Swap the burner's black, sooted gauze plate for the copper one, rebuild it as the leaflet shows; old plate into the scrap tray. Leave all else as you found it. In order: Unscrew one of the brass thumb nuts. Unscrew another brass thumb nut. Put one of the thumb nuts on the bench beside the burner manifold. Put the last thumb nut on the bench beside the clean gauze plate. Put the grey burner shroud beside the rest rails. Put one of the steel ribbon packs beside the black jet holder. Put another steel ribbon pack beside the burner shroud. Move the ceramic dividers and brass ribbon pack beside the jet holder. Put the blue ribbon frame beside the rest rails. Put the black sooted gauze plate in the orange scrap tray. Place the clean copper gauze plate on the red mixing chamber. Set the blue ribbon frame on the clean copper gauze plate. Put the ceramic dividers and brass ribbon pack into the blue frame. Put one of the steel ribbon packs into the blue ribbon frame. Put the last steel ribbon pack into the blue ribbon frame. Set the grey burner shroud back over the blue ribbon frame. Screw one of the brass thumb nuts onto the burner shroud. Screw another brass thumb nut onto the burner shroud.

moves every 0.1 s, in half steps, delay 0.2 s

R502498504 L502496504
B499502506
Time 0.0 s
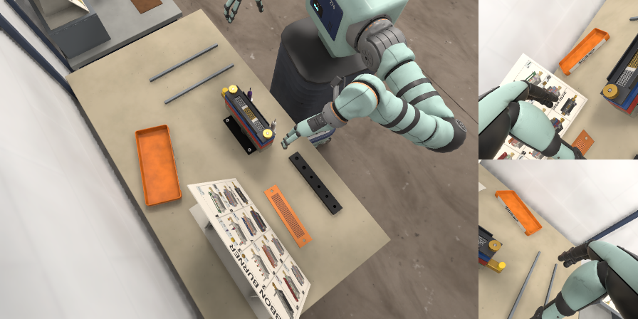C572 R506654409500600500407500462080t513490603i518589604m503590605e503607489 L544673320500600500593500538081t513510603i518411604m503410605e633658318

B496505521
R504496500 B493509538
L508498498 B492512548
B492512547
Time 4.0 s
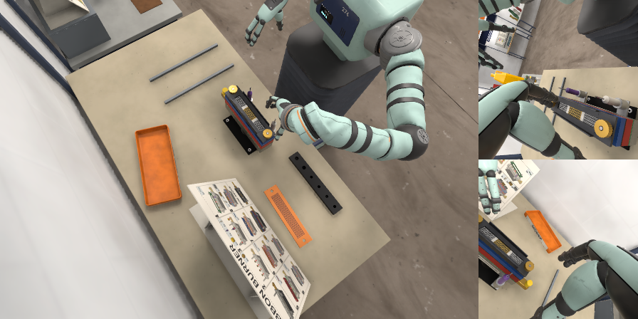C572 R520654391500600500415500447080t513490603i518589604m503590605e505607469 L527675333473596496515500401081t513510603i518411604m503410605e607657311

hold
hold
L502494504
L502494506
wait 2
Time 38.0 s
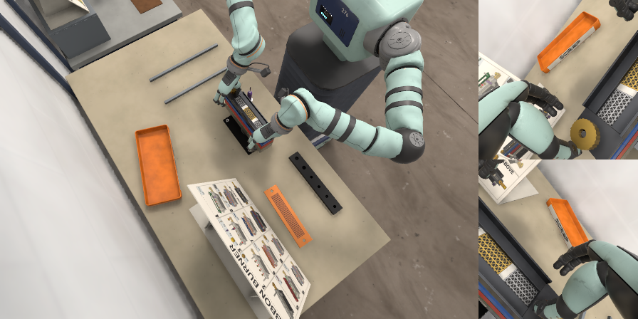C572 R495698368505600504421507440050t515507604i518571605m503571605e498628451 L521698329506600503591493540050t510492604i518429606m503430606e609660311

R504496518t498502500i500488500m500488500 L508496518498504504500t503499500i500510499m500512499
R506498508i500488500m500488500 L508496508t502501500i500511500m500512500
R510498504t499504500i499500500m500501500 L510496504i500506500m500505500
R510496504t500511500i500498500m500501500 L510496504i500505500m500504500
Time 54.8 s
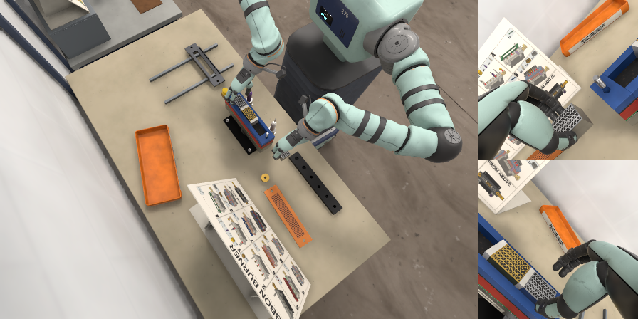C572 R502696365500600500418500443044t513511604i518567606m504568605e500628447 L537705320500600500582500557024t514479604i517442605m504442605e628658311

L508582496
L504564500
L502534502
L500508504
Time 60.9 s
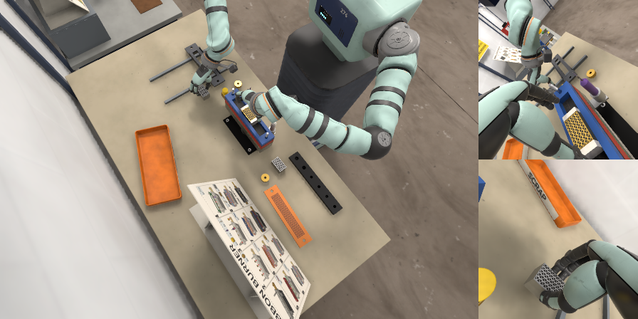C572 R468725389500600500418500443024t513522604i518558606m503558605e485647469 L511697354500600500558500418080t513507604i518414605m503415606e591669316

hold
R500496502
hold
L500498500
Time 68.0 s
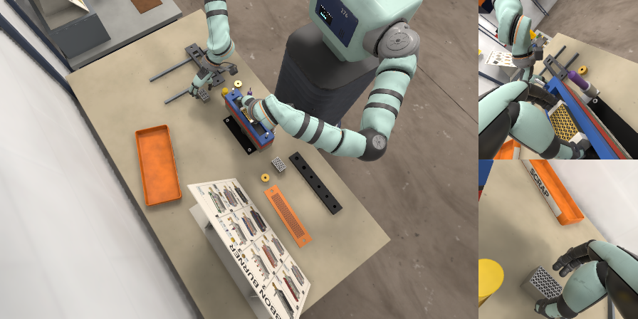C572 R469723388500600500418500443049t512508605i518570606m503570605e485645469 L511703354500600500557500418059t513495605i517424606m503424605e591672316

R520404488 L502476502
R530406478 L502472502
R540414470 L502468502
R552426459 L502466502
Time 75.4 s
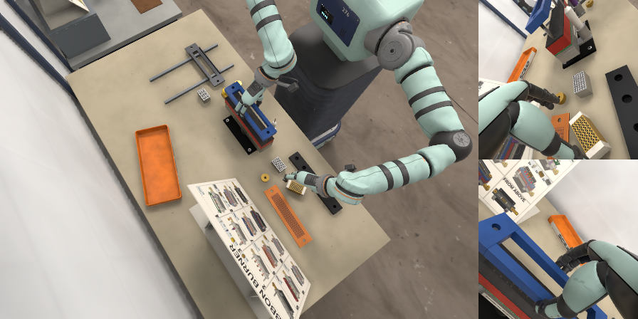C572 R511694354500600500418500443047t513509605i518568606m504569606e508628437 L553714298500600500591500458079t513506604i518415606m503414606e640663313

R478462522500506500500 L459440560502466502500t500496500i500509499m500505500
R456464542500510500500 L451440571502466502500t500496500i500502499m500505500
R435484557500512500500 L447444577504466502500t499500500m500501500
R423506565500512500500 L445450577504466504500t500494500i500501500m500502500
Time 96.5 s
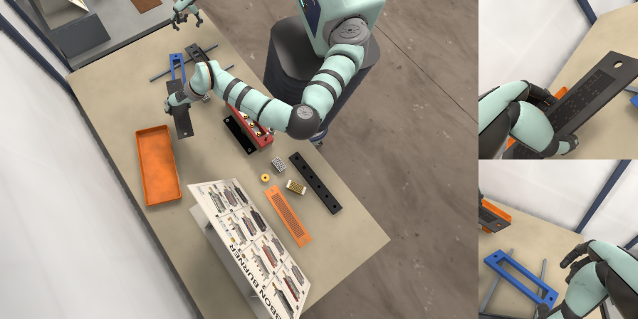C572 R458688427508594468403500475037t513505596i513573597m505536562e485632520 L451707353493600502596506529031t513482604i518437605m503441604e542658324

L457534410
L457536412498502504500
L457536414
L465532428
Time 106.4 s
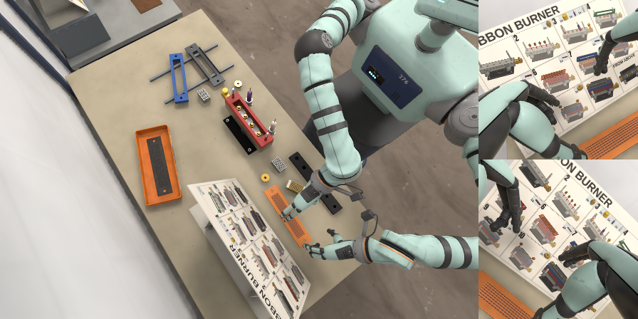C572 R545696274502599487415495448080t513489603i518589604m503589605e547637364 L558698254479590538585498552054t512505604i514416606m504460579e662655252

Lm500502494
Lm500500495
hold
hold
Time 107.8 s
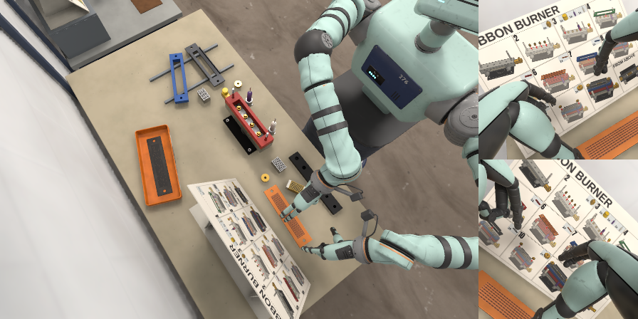C572 R545699275502599487415495448080t513491604i518587604m503589605e546639364 L558701254479590538585498552060t512511603i513413604m505463562e661657252

R498602504t500506500i500494500m500490500 L498602504t500488492i500506494
R500592506t500505500i500495500m500495500 L500592506t500491491i500503494
R500570506t500507501i500495501 L500572506t500496494
R500536506t501522499i500486500m500493499 L500538506t500495497i500503499
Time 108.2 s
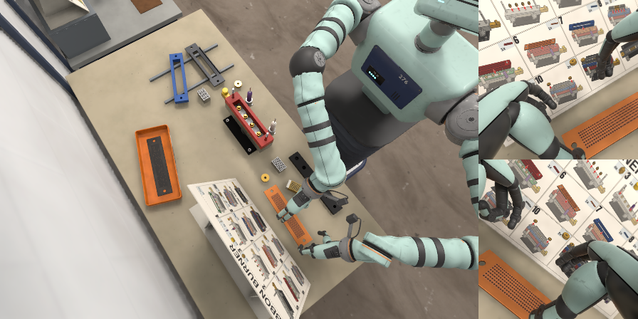C572 R545721275502599487415495448064t513501604i518577605m503577605e546651361 L557723254479590539586498552039t513496598i513427596m505463562e659667252

Rt500501500i500499500m500499500 Lt500487499i501512498m500500498
Lt500498500i500503500m500501500
Lt500493500i501507498m500500499
Ri500503500m500501500 Lt500504497i500495498m500500501
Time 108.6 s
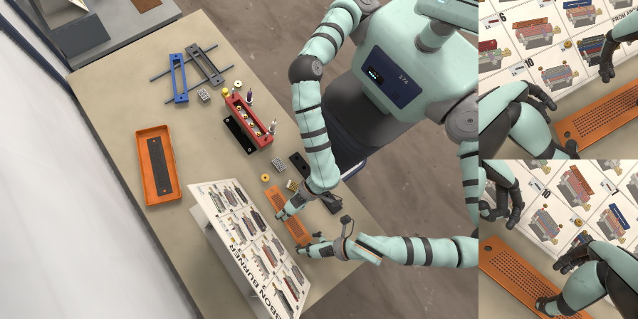C572 R545726275502599487415495448053t513508605i518573606m503575605e546654361 L557728255479590538586498552026t513487595i513436594m505463561e658670252

Rt500498500 Lt500505497i500493500
R500498502 L502496502i499493501
L502496502
R502496502
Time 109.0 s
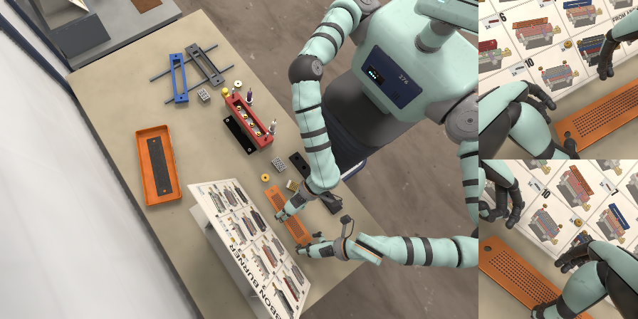C572 R545726275502599487415495448060t513503605i518576606m503576605e546655361 L557728254479590538586498552033t513492593i513429593m505463562e658670252

R502496502 L500496502
hold
hold
R500508504 L500514504
R500520504498502500500 L500528504500502500500
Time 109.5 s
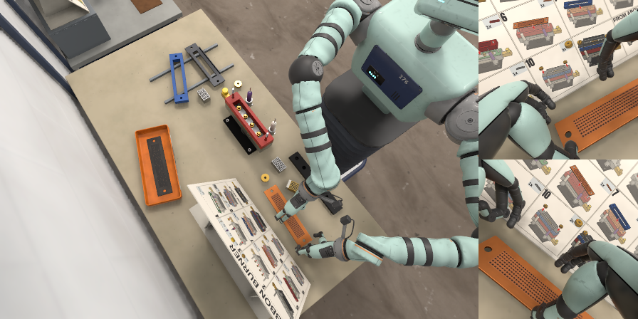C572 R545726275502599487415495448060t513503605i518576606m503576605e546655360 L557728254479590538585498552034t513493593i513429594m505463562e658670252

R500522504 L500526504
R502520504 L500516502
R500514504 L500512504
R500506504 L500508504
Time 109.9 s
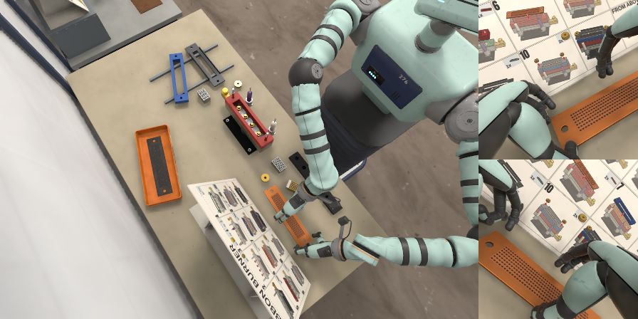C572 R545730275502599486414495449060t513503605i518576606m503576605e547658360 L557734254479590539586498551035t513493593i513429594m505463562e657673253

L502506504
L502504504
R500498502
hold
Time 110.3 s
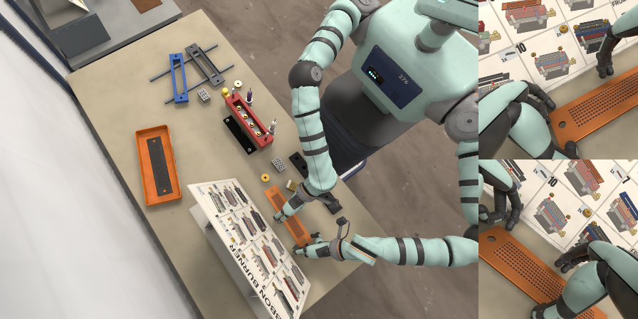C572 R545732275502599486414495449060t513503605i518576606m503576605e547659360 L557736254479590539586498551035t513493593i513429593m505463562e657674253

hold
Lt500498499i500503498
Lt500494498i500505498
Li500505499
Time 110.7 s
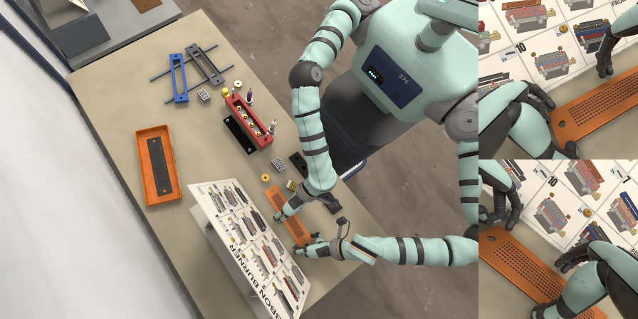C572 R544732275502599486414495449060t513503605i518576606m503576605e547659360 L557736254479590538586499551034t513493592i513429593m505463562e657674253

Lt499500500i500499500
L500498502t499498500i500503499
Li500504499m500500498
Lt499497499m500500497
hold
L500496502
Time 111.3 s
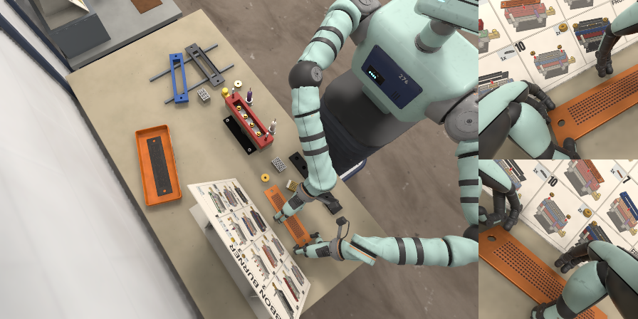C572 R544732275502599486414495449060t513503605i518576606m503576605e547659360 L557736254479590539586498551030t513490591i513432591m505463561e657674253

L500494502m500500499
L500490502
L500488504t500496499i501505499m500500499
L500484504t500494499i501507499m500500499
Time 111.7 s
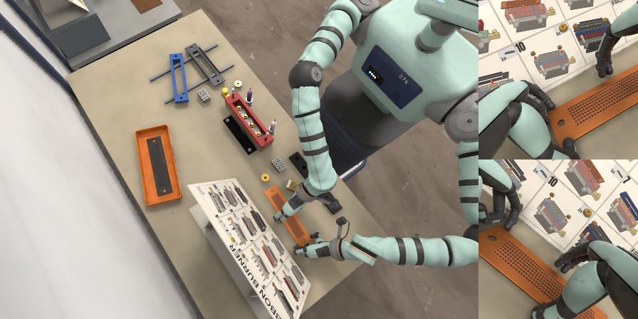C572 R544732275502599486414495449060t513503605i518576606m503576605e547659360 L557736254479590539586498551030t513489591i513431591m505463559e657674253

L500480504
L500478506t500493498i501509498m500500498
L500474506
L500472506t500492498i501510498m500500498
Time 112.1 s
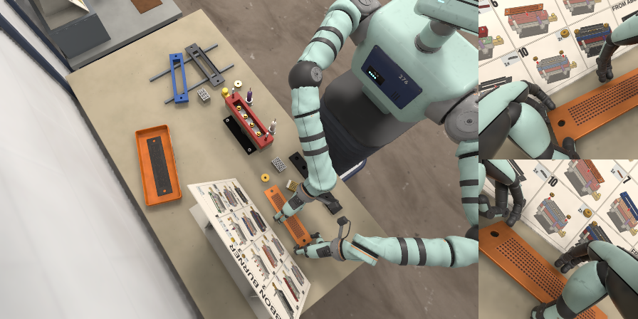C572 R544732275502599486414495449060t513503605i518576606m503576605e547659360 L557733255479590539586498551029t513489591i513431591m505463557e658673253

L500472504
L500476504t501491498i502512497m500499498
L500486506
Lt501489497i502513496m501499498
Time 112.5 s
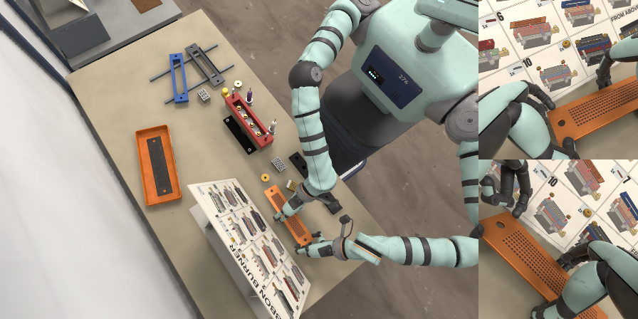C572 R544732275502599486414495449060t513503605i518576606m503576605e547659360 L557728255479590539586498551029t513489592i513431592m505463555e658670252

hold
Rt500502500i500498500m500497500
Rt500508500i500493500m500492500
Rt500511500i500489500m500488500
Rt500511500i500489500m500488500
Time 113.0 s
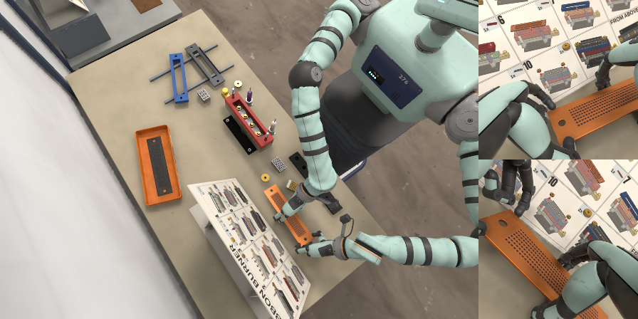C572 R544732275502599486414495449058t513504605i518575606m503574605e547659360 L557728255479590539586498551030t514489592i513431592m506462553e658670252

Rt500510500i500493500m500495500
Rt500499500i500499500m500500499
Rt500506499i500495499m500499499
Rt501512498i500491498m500496499
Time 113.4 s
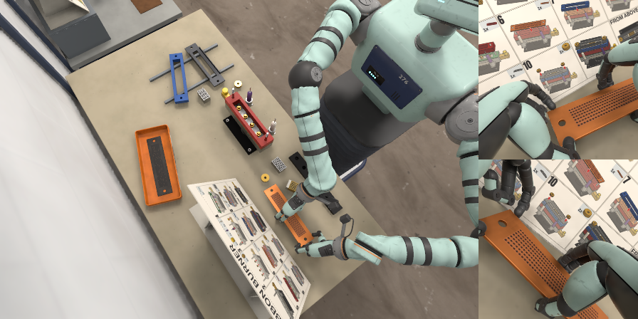C572 R544732275502599486414495449041t513512605i518567606m503565605e547659360 L557728255479590539586498551030t514489592i513431592m506462553e658670252

R502496504t501517497i499488498m500495499 L500494502
R502488504 L500490502
R500482504t501517497i500486498m500494499 L502486502
R500484504m500494499 L502488504
Rt501514497
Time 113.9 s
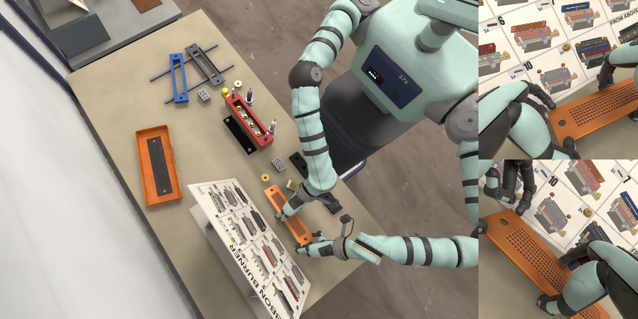C572 R545732275502599486414495449034t513517604i517565605m503561604e547658360 L557727255479590539586498551030t514489592i513431592m506462553e658669252

R502492504
L500496502
Lt500492498i501510498
Lt500497499i500503499
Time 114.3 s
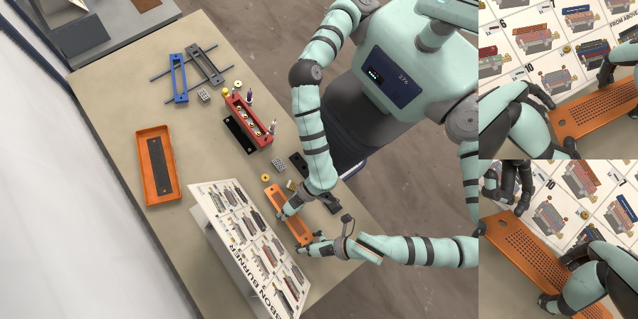C572 R544731275502599486414495449032t513517604i518564605m503559604e547658360 L557726255479590539586498551030t514489592i513431592m506462553e658669252

Lt500501500i500499500
Lt500502500
Lt499502501i500497502
Lt500503502i500497503
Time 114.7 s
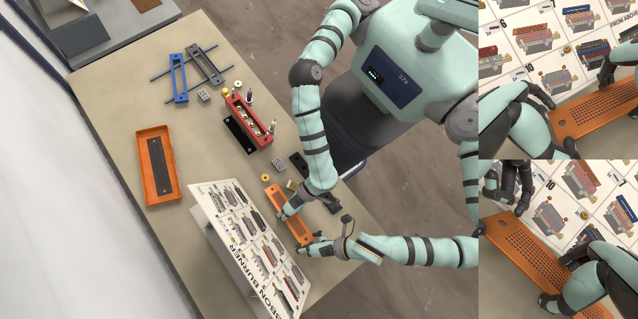C572 R545731275502599486414495449030t513518604i518564605m503559604e547658360 L557726255479590539586498551031t514490591i513431592m506462553e658669252

Lt500505504i500496504
Lt500504503
Lt500502502
hold
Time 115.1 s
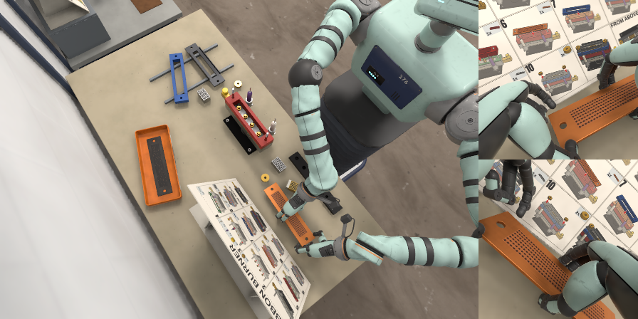C572 R545731275502599486414495449030t513518604i518563605m503559604e547658360 L557726255479590539586498551037t514494594i513427596m506462553e658669252

R500492504 L504494500m500501504
R500488504 L514484482m499500505
R502480504 L524470466498498500500t499500500m499500505
R506458512502498502500 L526450472492496496500m500500505
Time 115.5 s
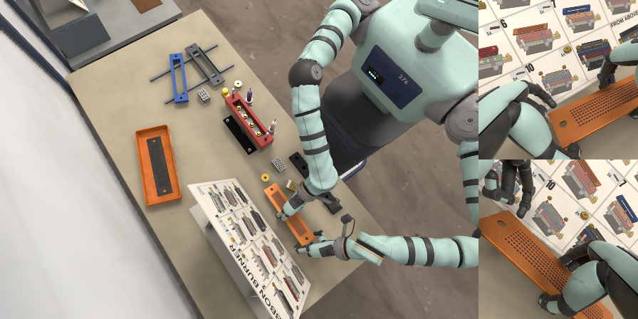C572 R544730275502599486414495449030t513518604i518563605m503559604e547657360 L557725254479590539586498551038t514495596i513426596m506463555e659668252

R508434520504494504500 L524432486486496492500m500501504
R510418528506494504500e488446514 L524418494482496490500
R512412532506494504500t501513498i499487498m500498500 L528412492482494490500
R512410532506494504500 L528422490482494490500
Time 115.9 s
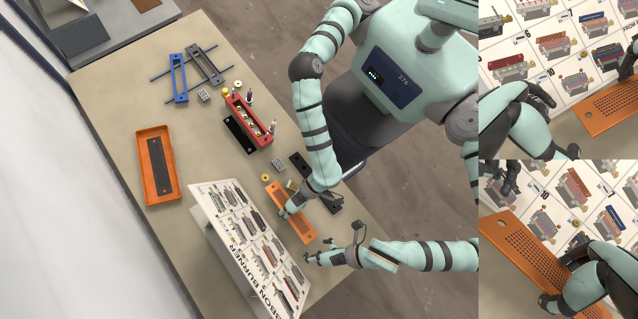C572 R545721277500599488416494446030t513518603i518563605m503559604e544647363 L563714248481593532584499554038t513495596i513426596m505463561e664659252

R514410532506494504500 L526438492484496492500
R514410532506494504500 L516464496490496494500
R512412532506494504500
R512422532506494504500
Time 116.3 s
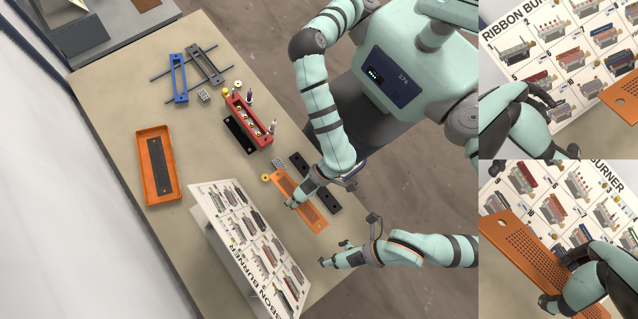C572 R548702284497600492419493442031t512517604i518563605m503559605e543632369 L568700246486597519582500557038t513495596i513426596m505463562e668652254

R510436528506496504500 L500496502
R508460518
R504482508
hold
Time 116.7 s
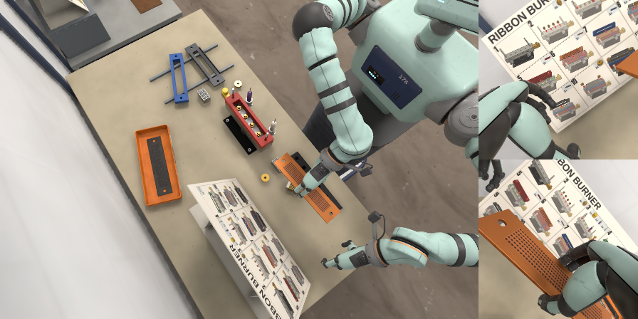C572 R550688290494600495421492439031t512517604i518563605m503559605e544623373 L569699245487597519582500558038t513495596i513426596m505463562e668652254

L500496504
hold
B500494499
B499483498
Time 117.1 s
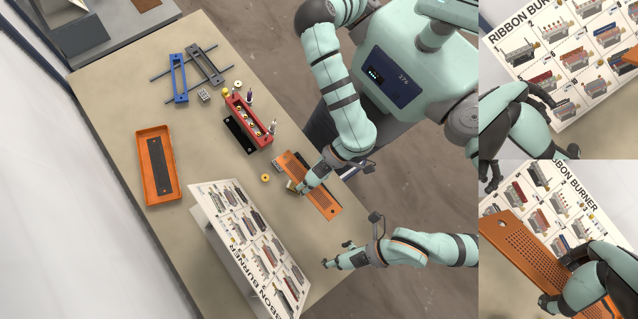C572 R550687290495600496421493439031t512517604i518563605m503559605e544623373 L568699245487597519582500558038t513495596i513426596m505463562e668652254

B498470497
B497459495
B496450494
B496443494
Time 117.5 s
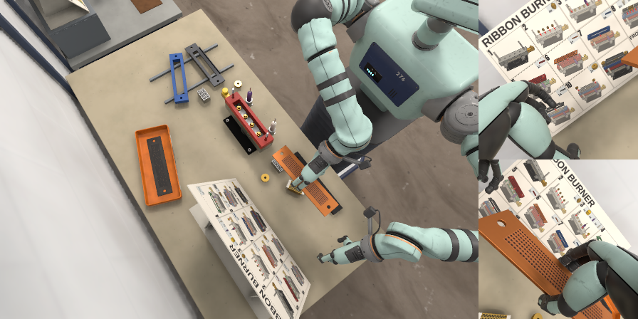C572 R545687298494600496420493440031t512517604i518563605m503559605e537623385 L563700253487597519582500557038t513495596i513426596m505463562e660652263

B496439493
B495437492
B495437493
B496440493
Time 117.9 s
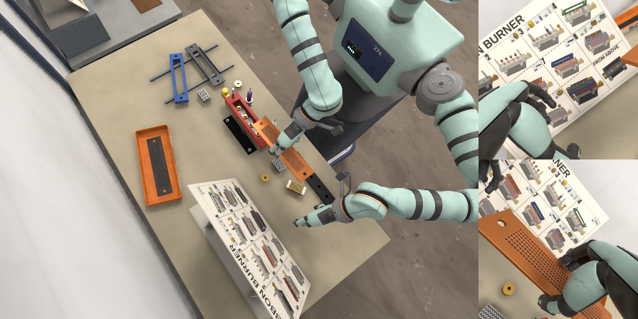C572 R530687323495600496419493442031t512517604i518563605m503559605e524623409 L547699278488597519583500555038t513495596i513426596m505463562e644652286

B496446493
B497455495
B498464496
B498476497
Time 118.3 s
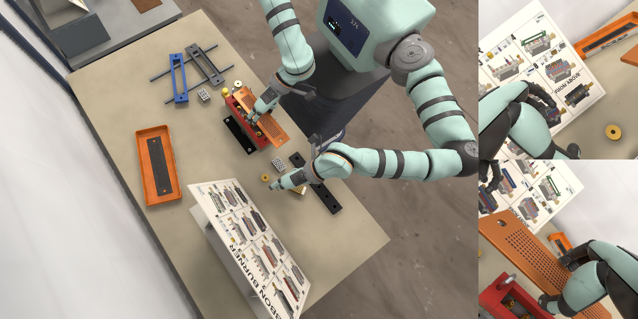C572 R515687347495600495418493443031t512517604i518563605m503559605e513623432 L531699302488597519585500553038t513495596i513426596m505463562e630652306

B499488499
hold
hold
hold
